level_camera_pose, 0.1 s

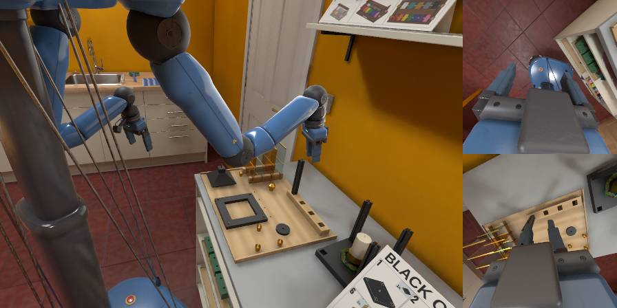R 327 433 810, 20 98 3, 17 0 -99, 33. L -360 513 979, 11 98 18, 85 0 -52, 94. Base. Camera 671, 3 48 88, 100 -6 0
R582608453520598503517500401033 L410628495511598518585500448094 B500500500

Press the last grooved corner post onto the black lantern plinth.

R578609460520598506528500404033
